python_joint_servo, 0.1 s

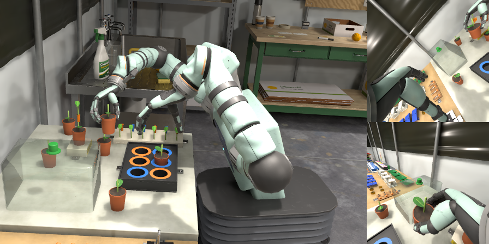R joints 129 66 -80 107 114 -50 85, 553 14 182, -19 61 -77, 96 29 0, 41, tips 13 10 105, 17 64 105, 4 63 106. L joints 158 106 -79 119 154 -128 94, 410 304 278, 0 0 -100, -100 0 0, 81, tips 13 10 103, 18 -89 104, 3 -90 105. Torso joints 87. Base. Camera 496 1231 704, -14 -91 -40, -99 12 7
right.servo_j([2.246, 1.158, -1.397, 1.871, 1.992, -0.871, 1.488])
right.gripper.move(0.041)
right.move_thumb(0.013, 0.010, 0.105)
right.move_index(0.017, 0.064, 0.105)
right.move_middle(0.004, 0.063, 0.106)
left.servo_j([2.755, 1.846, -1.374, 2.073, 2.684, -2.238, 1.648])
left.gripper.move(0.081)
left.move_thumb(0.013, 0.010, 0.103)
left.move_index(0.018, -0.089, 0.104)
left.move_middle(0.003, -0.090, 0.105)
torso.move(0.087)
base.move(0.000, 0.000, 0.000)

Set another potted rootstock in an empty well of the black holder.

right.servo_j([2.260, 1.208, -1.377, 2.033, 1.964, -0.851, 1.556])
right.gripper.move(0.026)
right.move_thumb(0.014, 0.023, 0.104)
right.move_index(0.017, 0.057, 0.104)
right.move_middle(0.004, 0.057, 0.105)
left.servo_j([2.753, 1.846, -1.375, 2.073, 2.682, -2.236, 1.647])
